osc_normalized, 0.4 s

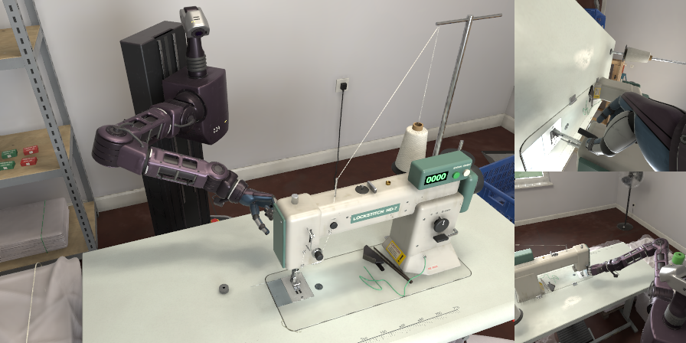R 487 -358 117, 68 -48 -56, 58 82 0, 18, tips 12 18 105, 13 60 106, 5 37 63, -8 34 56, -18 33 50. Camera 839 -1115 876, -38 73 -57, 89 45 -2

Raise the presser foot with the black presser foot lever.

[0.142, -0.091, -0.102, 0.000, 0.000, 0.000, 0.85, 0.001, 0.038, 0.000, 0.001, -0.056, 0.001, 0.000, 0.000, 0.000, 0.000, 0.000, 0.000, 0.000, 0.000, 0.000]
